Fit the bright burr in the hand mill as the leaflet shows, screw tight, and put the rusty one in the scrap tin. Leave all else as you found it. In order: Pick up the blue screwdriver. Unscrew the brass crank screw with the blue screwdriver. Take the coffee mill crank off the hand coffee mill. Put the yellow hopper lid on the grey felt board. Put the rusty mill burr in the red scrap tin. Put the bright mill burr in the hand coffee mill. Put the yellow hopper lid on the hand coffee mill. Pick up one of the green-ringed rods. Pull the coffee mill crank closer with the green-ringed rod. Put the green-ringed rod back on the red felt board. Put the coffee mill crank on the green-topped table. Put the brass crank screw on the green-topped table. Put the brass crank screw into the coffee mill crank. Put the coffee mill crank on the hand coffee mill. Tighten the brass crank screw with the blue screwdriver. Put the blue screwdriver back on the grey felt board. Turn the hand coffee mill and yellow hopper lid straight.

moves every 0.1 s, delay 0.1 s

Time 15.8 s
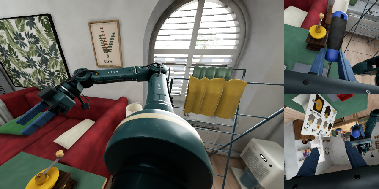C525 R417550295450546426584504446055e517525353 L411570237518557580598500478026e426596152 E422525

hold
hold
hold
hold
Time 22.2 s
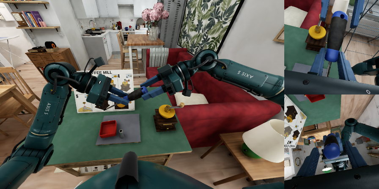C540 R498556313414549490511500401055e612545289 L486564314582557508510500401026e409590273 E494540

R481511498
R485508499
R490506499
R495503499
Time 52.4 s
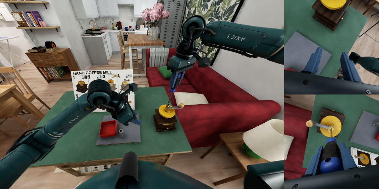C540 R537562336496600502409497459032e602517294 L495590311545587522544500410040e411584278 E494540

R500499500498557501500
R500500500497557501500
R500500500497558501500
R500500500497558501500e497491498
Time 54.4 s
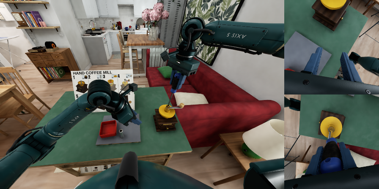C540 R538563336497600502432497573032e602514293 L495590311545587522544500410040e411584279 E494540

R500502501504443499500
R500502501504443499500
R500502501504442500500e504507499
R500502502505442500500
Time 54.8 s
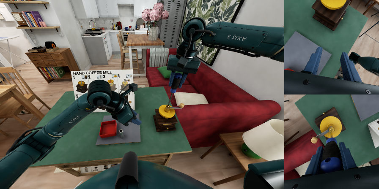C540 R538563336496600503400496499032e603517294 L495590311545587522544500410040e411584279 E494540

R499502502505443500500
R499502502505443500500
R499502501505443500500e503506500
R499502501504443500500
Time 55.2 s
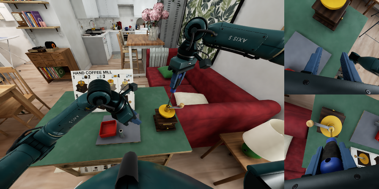C540 R538563336493600503434498425032e604520294 L495590311545587522544500410040e411584279 E494540

R499502501504442500500
R499502501504442500500
R499502501504443500500e501505501
R499502501504443501500
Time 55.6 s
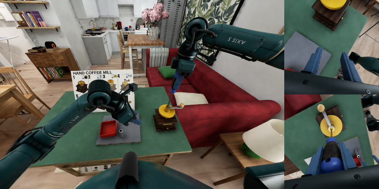C540 R538563336492600501511502401032e604522295 L495590311545587522544500410040e410584279 E494540

R499502501504442501500
R499502501505442500500
R499503500505443500500e498503502
R499503501504443501500
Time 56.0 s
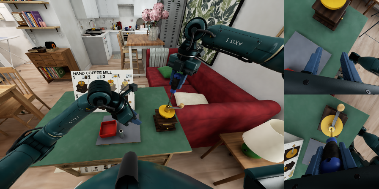C540 R538563336493600499581505441032e603524296 L495590311545587522544500410040e410584279 E494540

R499503501504442501500
R499503501504442501500
R499503501504442500500
R499502501503446500500e498502502
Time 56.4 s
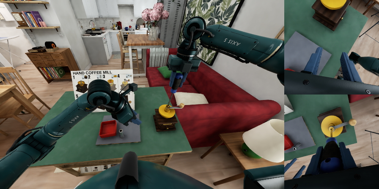C540 R538563336495600498598505521032e602526297 L495590311545587522544500410040e410584279 E494540

R499499501502466501500
R499496500501491501500
R499495500499521501500
R498496500498544501500
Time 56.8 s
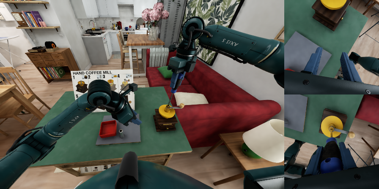C540 R538562336496600498584505553032e602526297 L495590311545587522544500410040e410584278 E494540

R499499500497554501500
R500500500497556501500e504496496
R500500500496557501500
R500499500496557501500
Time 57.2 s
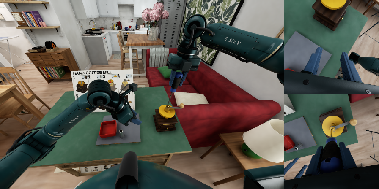C540 R538562336493600498597506478032e603524296 L495590311545587522544500410040e410584278 E494540

R500499500496557501500e503494496
R500500500497557501500
R500500501497557501500
R500500501496557500500
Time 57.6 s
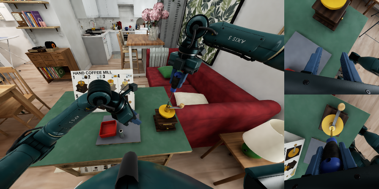C540 R538562336491600501549505413032e604522295 L495590311545587522544500410040e410584279 E494540

R500500501496557501500e500491497
R500500500497557501500
R500499500497557501500
R500499500496557500500
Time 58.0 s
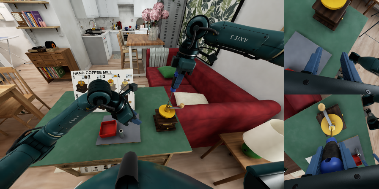C540 R538561336492600503469500405032e604519293 L495590311545587522544500410040e411584279 E494540

R501500501496557500500
R501500500496558501500e498493499
R500500500497557501500
R500499500497557501500
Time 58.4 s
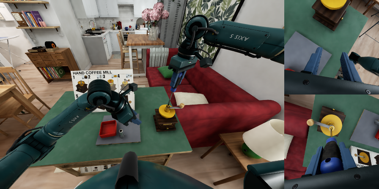C540 R538561337494600504409496460032e604517293 L495590311545587522544500410040e411584279 E494540

R500500500496557501500e497491499
R500499500496557501500
R501499499496557500500
R501500499496557500500
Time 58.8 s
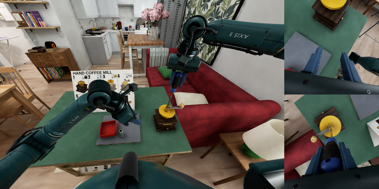C540 R538562337496600503409495540032e602514293 L495590311545587522544500410040e410584278 E494540

R500500500497557501500
R500500500497553501500e497491498
R500499500498534500500
R500499499499513500500
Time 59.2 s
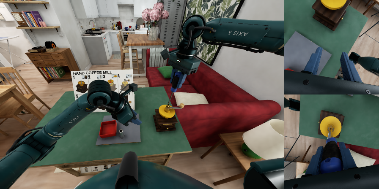C540 R538562336498600501463498593032e601511292 L495590311545587522544500410040e410584278 E494540

R500500500
hold
R500500500500500500500
hold
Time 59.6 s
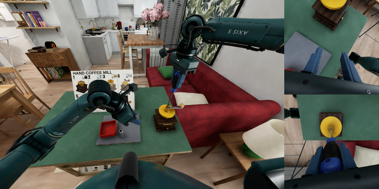C540 R538562336498600501468498595032e601511292 L495590311545587522544500410040e411584278 E494540

hold
R501500499
R501502499
R501505500
R500506500501488500500
R500503500502466500500
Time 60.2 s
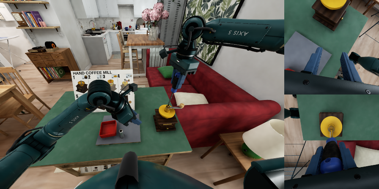C540 R539563336498600501466498594032e602512292 L495590311545587522544500410040e410584278 E494540

R500503501504449499500
R499502501504443499500
R499502501504443499500e503506500
R500502501505443500500
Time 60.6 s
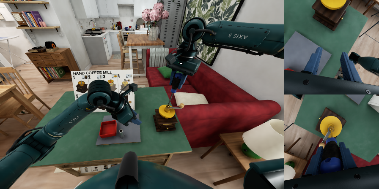C540 R538563336497600503413496549032e603515293 L495590311545587522544500410040e410584279 E494540

R500502501505443500500
R499502501505442500500
R499502502505442499500e503507500
R499502501505443500500
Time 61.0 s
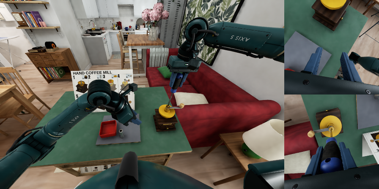C540 R538563336494600504405495468032e604518293 L495590311545587522544500410040e410584279 E494540

R499502501505443500500
R499502501505442500500
R498502501505442501500e503507500
R498502501505443501500
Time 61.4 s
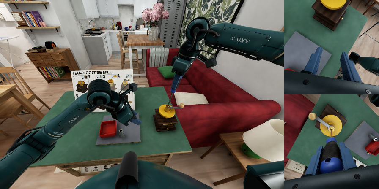C540 R538563336491600503460499408032e605521293 L495590311545587522544500410040e410584279 E494540

R498502501505443501500
R499502501505442501500e500506502
R499502501505442500500
R498502500505443500500
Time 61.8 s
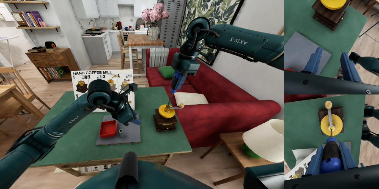C540 R538563336490599500541504409032e605523294 L495590311545587522544500410040e410584279 E494540

R499503500504443500500
R499503501504442501500e498506503
R499503500504442501500
R499503500504442501500
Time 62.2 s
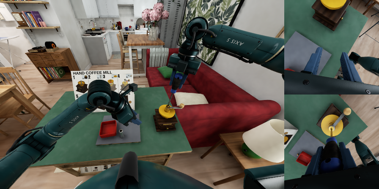C540 R539563336492600497595507469032e603525296 L495590311545587522544500410040e410584279 E494540

R499503500504442501500e497503503
R499503500504442500500
R498503500503455500500
R498503500501477501500
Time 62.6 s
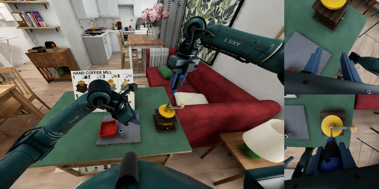C540 R539563336495600497587506549032e602526297 L495590311545587522544500410040e410584279 E494540

hold
hold
hold
R498500500
R499497500
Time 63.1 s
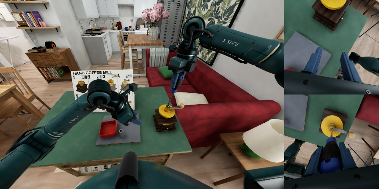C540 R539563336496600497581505558032e602526297 L495590311545587522544500410040e410584279 E494540

R502491499500501502500
R507485498500503503500
R516483497499507504500
R526484496499510504500 L501500500
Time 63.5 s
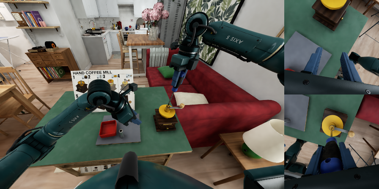C540 R541558335493600497583508556032e605525295 L495590311545587522544500410040e411584279 E494540

R533486495499513505500 L505499503
R538487494499514505500 L511498506
R540487493498515506500 L520497512
R541487493498516506500 L528496517500500499500
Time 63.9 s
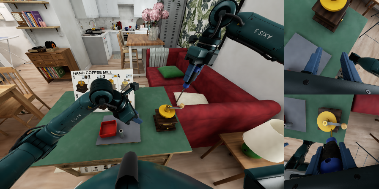C540 R555553333485599497591515539032e615527285 L498589312545587522544500410040e415583282 E494540

R541487494498516506500e522502471 L534495521501500499500
R540488494499515506500 L537494523501500499500
R536489494499514505500 L539496523
R532490495499513504500 L538499523501500499500
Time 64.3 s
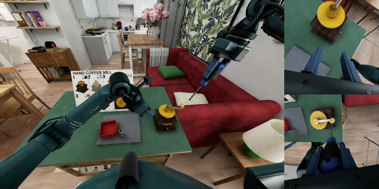C540 R572547330475597500596524517032e623528274 L512588322546586522543500410040e429579289 E494540

R523493497499509503500 L538503523501500498500
R514495498499505502500 L538505523
R506497499500502501500 L536506522e533494505
L532506520501500499500
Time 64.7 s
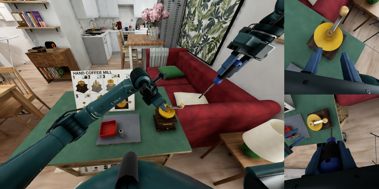C540 R581545329472596502596528505032e626529270 L528589331547585522543500410040e443575292 E494540

L524505515
L515503509
L506501504
L502500502
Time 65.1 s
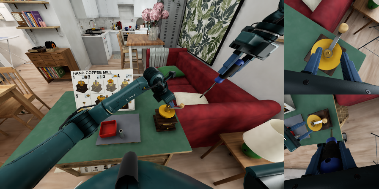C540 R581544329472596502596528505032e626529270 L537591336547585523543500410040e449573293 E494540

hold
hold
L500504500500499499500
R500500500 L499510501500498499500
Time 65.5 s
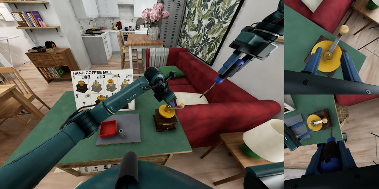C540 R581544329472596502596528505032e626529270 L537591337548585523543500410040e449573293 E494540

L499516503500498500500
L499519503500498500500
L500518502500498499500
L500516501
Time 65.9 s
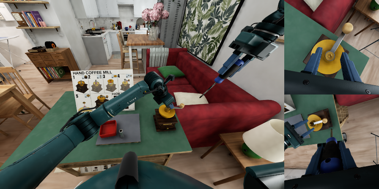C540 R581544329472596502596528505032e626529270 L537598338548585524546500411040e448577291 E494540

L499511500
L499506500
L500503500
hold
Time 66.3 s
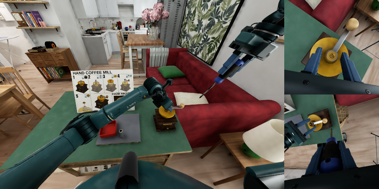C540 R581544329472596502596528505032e626529270 L537602338548584525547499412040e448578290 E494540

hold
L500500500500500500460
hold
hold
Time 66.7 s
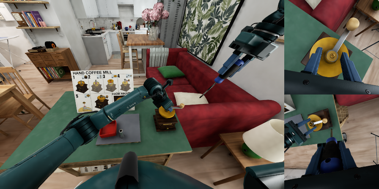C540 R581544329472596502596528505032e626529270 L537602338548584525547499412031e448578290 E494540

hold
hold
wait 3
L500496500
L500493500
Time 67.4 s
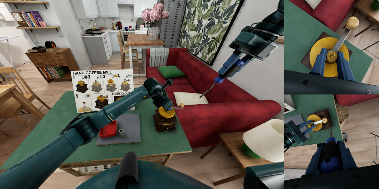C540 R581544329472596502596528505032e626529270 L537602338548584525547499412023e448578291 E494540

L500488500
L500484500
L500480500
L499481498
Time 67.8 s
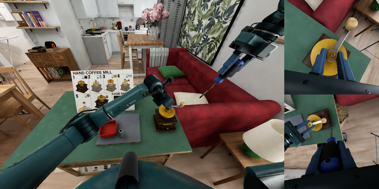C540 R581544329472596502596528505032e626529270 L537596338548584525547499412024e448575292 E494540

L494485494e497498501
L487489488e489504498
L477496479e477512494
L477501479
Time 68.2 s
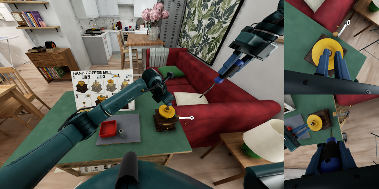C540 R581545329472596502596528505032e626530270 L533591334548584525547499412003e443577292 E494540

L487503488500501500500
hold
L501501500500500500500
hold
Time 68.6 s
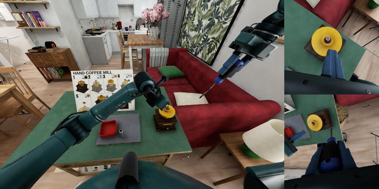C540 R581545329472596502596528505032e626529270 L529591330549584525546500411000e440579290 E494540

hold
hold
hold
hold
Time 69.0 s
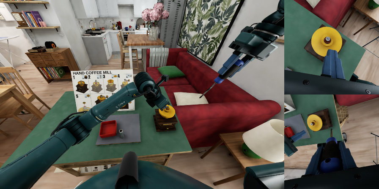C540 R581545329472596502596528505032e626529270 L529591330549584525546500411000e440579290 E494540

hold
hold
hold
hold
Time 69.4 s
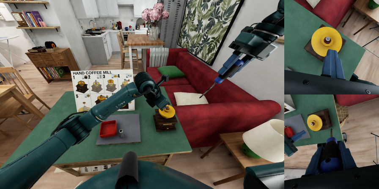C540 R581545329472596502596528505032e626529270 L529591330549584525546500411000e440579290 E494540

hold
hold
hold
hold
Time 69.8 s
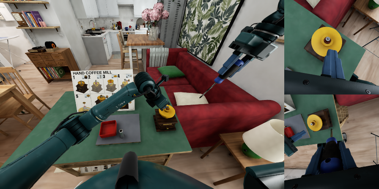C540 R581545329472596502596528505032e626529270 L529591330549584525546500411000e440579290 E494540

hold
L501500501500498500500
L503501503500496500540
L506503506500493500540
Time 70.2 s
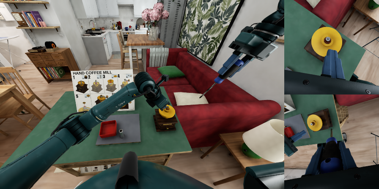C540 R581545329472596502596528505032e626529270 L529591330548584526548500412000e441579290 E494540

L508504509500490501540
L510504512500487501540
L511504513500486500532
L511504512499486500500
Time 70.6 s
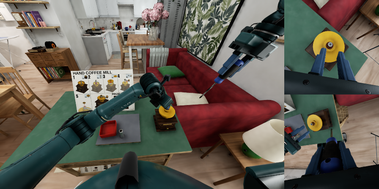C540 R581545329472596502596528505032e626529270 L533593334543584533561500421034e447578291 E494540

L509504510499488501500
L507502507500491501500
L504501504501495500500e504495502
hold
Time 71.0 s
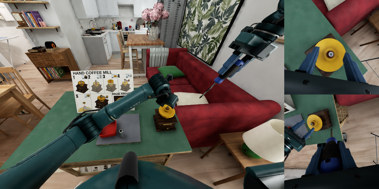C540 R581545329472596502596528505032e626529270 L536594338536585539573500431052e451576291 E494540

L500500501500499500500
hold
hold
L500505499
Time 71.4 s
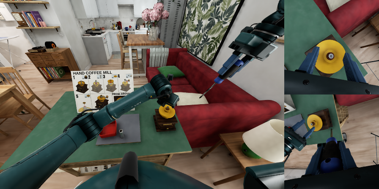C540 R581545329472596502596528505032e626530270 L536594339536585539574500432052e451575292 E494540

L501510499
L501517499
L500520500
L500519500
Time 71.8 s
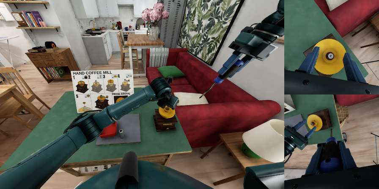C540 R581545329472596502596528505032e626530270 L537600338536585539574500432052e451578290 E494540

L500516500
L500511500
L500506500
L500502500
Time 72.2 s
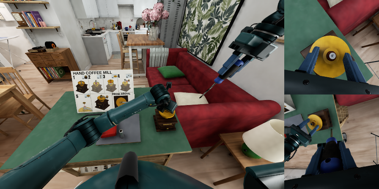C540 R581545329472596502596528505032e626530270 L537605338536585539574500432052e450580289 E494540

L500501500
L500500500500500499460
L500500500500500499460
L500500499500500500460
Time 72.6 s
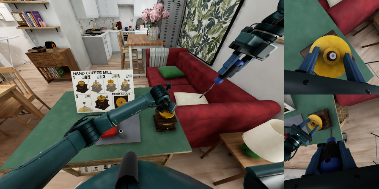C540 R581545329472596502596528505032e626530270 L537606338537584539574500432044e450580289 E494540

L500500499500500500460
hold
hold
hold
